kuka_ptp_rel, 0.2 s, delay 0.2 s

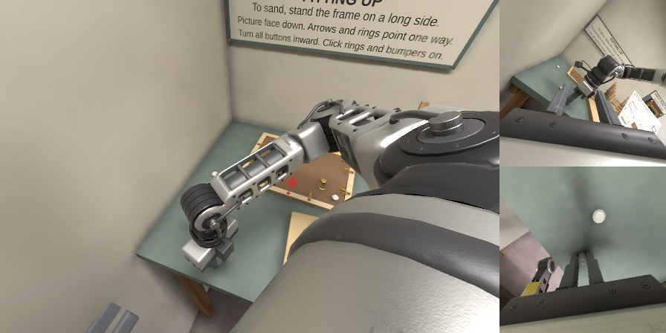R joints 50 49 -88 122 -127 81 70, 292 -163 16, -1 0 -100, 11 -99 0, 17. L joints -29 9 -7 124 92 -58 -52, 283 18 151, 36 -93 0, -78 -30 55, 49. Torso joints 484. Base. Head -47 46. Camera 95 -59 539, 47 -51 -72, -73 -68 0

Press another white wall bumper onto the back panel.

R: PTP_REL {A1 2.50, A2 1.97, A3 2.37, A4 -0.88, A5 6.19, A6 1.07, A7 -3.83}
R: GRIP(0.0)
L: PTP_REL {A1 0.01, A2 -0.02, A3 -0.05, A4 0.02, A5 -0.08, A6 0.03, A7 0.03}
